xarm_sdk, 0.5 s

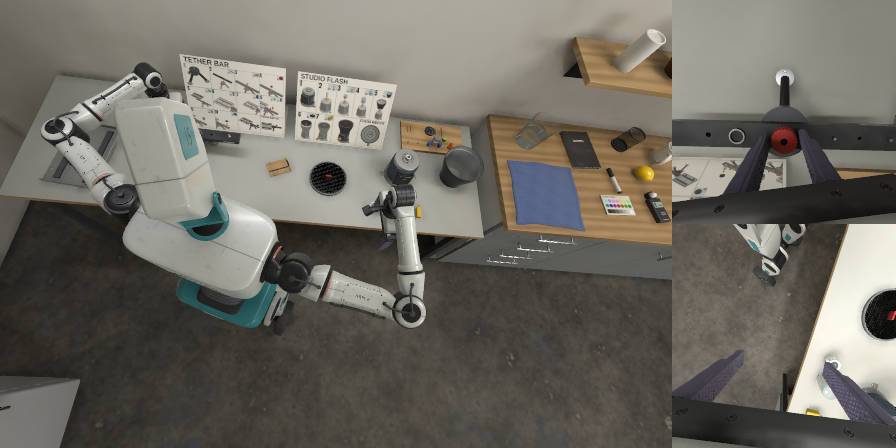R 329 -430 253, 0 0 -100, 90 43 0, 128. L 461 451 149, 0 1 -100, -47 88 1, 49. Base. Camera -97 -305 1218, 37 2 -93, 35 -93 12
right.set_servo_cartesian([328.6, -429.7, 253.2, 180.0, 0.0, 115.4])
right.set_gripper_position(850)
left.set_servo_cartesian([461.5, 450.6, 149.5, 179.7, 0.2, -152.1])
left.set_gripper_position(326)
base.move(0.0, 0.0, 0.0)

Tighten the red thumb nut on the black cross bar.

right.set_servo_cartesian([328.6, -429.7, 253.4, 179.9, 0.0, 115.4])
left.set_servo_cartesian([461.2, 450.8, 149.7, 179.9, 0.2, -89.7])
base.move(-0.1, 0.0, 0.0)
